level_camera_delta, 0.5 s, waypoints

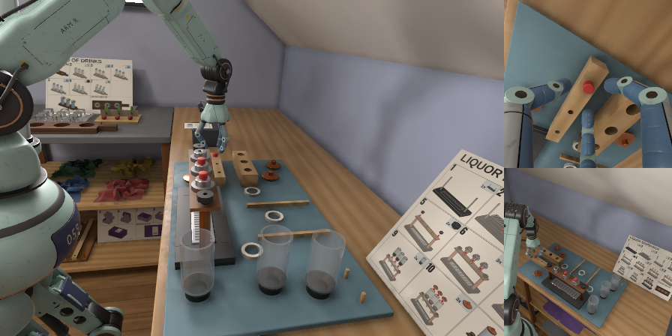R -102 363 968, 0 100 0, 98 0 20, 48, tips 0 -32 146, 27 16 146, -28 16 146. Base. Camera 449, 3 41 91, 100 -7 0

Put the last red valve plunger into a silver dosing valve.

R501518500500500500474t500516500i487492500m513492500 B500500500
